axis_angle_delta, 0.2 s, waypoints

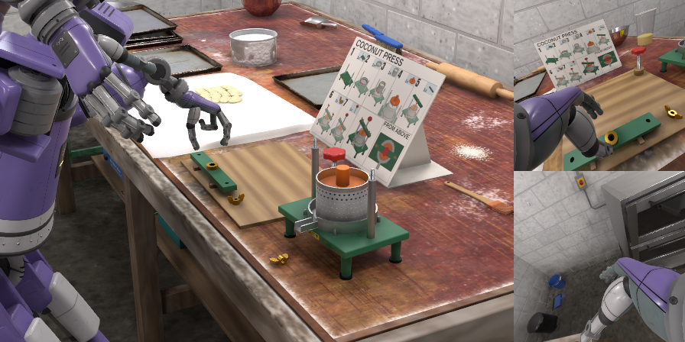R 302 -458 1324, 72 32 -61, 12 -93 -34, 96, tips 15 -12 123, 21 106 124, 4 106 125, -13 107 122. L 295 438 899, 12 -25 -96, -92 -38 -1, 56, tips 15 -11 124, 24 -82 125, 7 -82 126, -10 -41 66. Base. Camera 482 -1534 1678, -3 92 -40, 100 3 -3

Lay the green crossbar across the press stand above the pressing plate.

right position: 0.0 0.0 0.0
left position: 0.0 0.0 -0.8; rotation: -0.22 0.34 0.91 1.8; gripper: 5.6; thumb: 0.0 0.0 0.0; index: 0.0 0.0 0.0; ring: 0.0 0.0 0.0
base: 0.0 0.0 0.0
